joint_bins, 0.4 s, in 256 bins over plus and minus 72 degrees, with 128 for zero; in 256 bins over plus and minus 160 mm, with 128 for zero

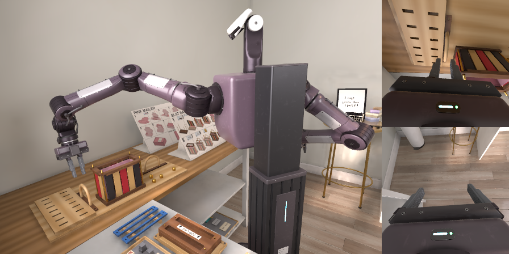R joints -49 31 12 126 25 -60 51, 323 -477 -5, 40 -55 -73, -81 -59 0, 110. L joints 118 42 103 69 68 43 4, 207 700 140, -21 -12 -97, 47 -88 0, 24. Torso joints 663. Base. Camera -721 499 542, 92 -28 -27, -31 -95 -6

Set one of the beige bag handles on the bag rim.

128 128 128 128 128 128 128 255 124 129 132 127 126 126 127 55 128 128 128 128
